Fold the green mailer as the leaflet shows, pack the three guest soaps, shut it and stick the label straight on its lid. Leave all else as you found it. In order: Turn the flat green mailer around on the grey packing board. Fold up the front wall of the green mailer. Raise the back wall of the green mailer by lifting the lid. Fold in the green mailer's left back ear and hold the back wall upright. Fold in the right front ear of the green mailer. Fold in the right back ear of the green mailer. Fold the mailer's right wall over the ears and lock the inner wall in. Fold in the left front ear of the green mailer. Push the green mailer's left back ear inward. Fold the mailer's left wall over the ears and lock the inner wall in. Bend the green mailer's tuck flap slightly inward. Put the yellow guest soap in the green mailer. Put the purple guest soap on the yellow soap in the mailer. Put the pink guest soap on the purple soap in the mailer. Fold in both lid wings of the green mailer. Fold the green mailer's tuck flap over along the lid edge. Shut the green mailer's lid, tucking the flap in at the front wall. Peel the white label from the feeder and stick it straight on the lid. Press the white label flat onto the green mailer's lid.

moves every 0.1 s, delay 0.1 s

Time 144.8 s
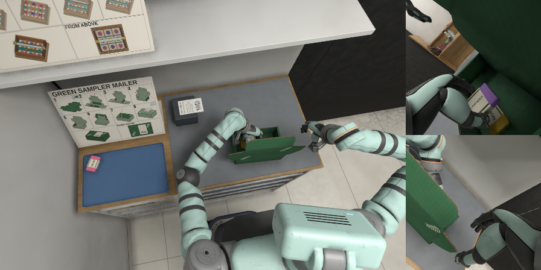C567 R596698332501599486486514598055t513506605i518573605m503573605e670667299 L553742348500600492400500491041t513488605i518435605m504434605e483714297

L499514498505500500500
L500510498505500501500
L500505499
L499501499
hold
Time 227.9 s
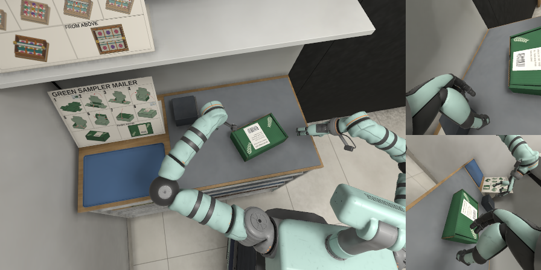C567 R605715344502597524400500509048t513509605i518570606m503569605e689698305 L514712357496599483478483404029t513489604i513433605m505464562e468673280

hold
hold
hold
hold
hold
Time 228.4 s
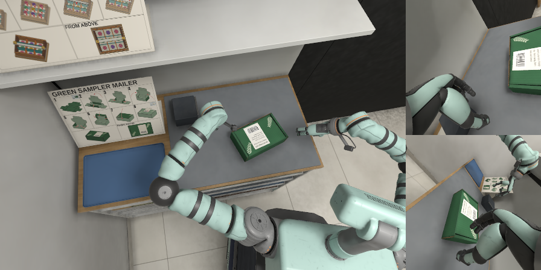C567 R605715344502597524400500509048t513509605i518570606m503569605e689697305 L514712356496599483478483404029t513489604i513433605m505464562e468673280

hold
L501498499
hold
hold
hold
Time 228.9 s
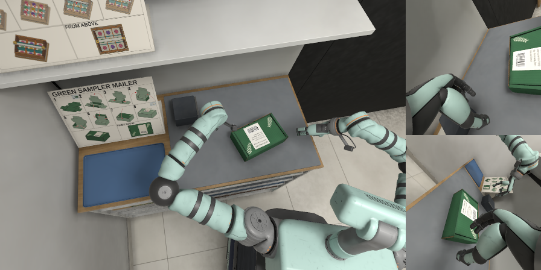C567 R605715344502597524400500509048t513509605i518570606m503569605e689697305 L514712356496599483478483404029t513489604i513433605m505464562e468673280

done
